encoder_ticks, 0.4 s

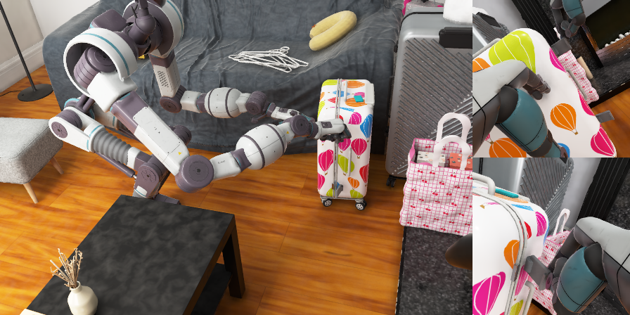R joints 87 13 -65 82 9 -36 59, 886 218 453, 26 43 -87, 87 29 40, 0, tips 30 54 100, 26 60 154, 9 54 93. L joints 27 20 4 115 10 -34 11, 692 330 375, 47 1 -88, -88 -1 -47, 119, tips 21 14 152, 30 -130 154, 6 -128 155. Torso joints 132. Camera 1123 -1343 1521, -34 74 -58, 93 34 -11
3043,2195,1313,2982,2153,1633,2714,0,30,54,100,26,60,154,9,54,93,2357,2276,2089,3358,2165,1665,2176,119,21,14,152,30,-130,154,6,-128,155,132

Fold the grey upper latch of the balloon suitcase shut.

3027,2199,1307,3020,2129,1610,2730,0,30,54,101,26,59,154,9,54,93,2358,2277,2089,3358,2166,1664,2176,119,21,13,152,30,-130,154,5,-133,154,132
